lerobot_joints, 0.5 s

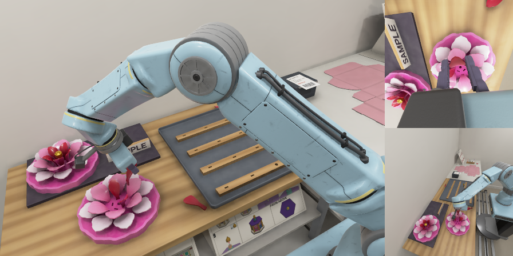R joints -39 46 1 77 -42 79 110, 543 333 126, 8 -31 -95, -99 -13 -4, 29. Torso joints 530. Base. Camera -27 386 615, 74 -32 -59, -45 -89 -8
{"j1.pos": -39.3, "j2.pos": 46.3, "j3.pos": 1.2, "j4.pos": 77.2, "j5.pos": -41.6, "j6.pos": 78.6, "j7.pos": 110.3, "grip.pos": 40, "t1.pos": 529.9, "forward.pos": 0.0, "left.pos": 0.0, "turn_left.pos": 0.0}

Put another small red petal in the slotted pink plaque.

{"j1.pos": -46.5, "j2.pos": 55.8, "j3.pos": -3.4, "j4.pos": 65.9, "j5.pos": -49.8, "j6.pos": 92.8, "j7.pos": 105.1, "grip.pos": 26, "t1.pos": 530.0, "forward.pos": 0.0, "left.pos": -0.1, "turn_left.pos": 0.0}
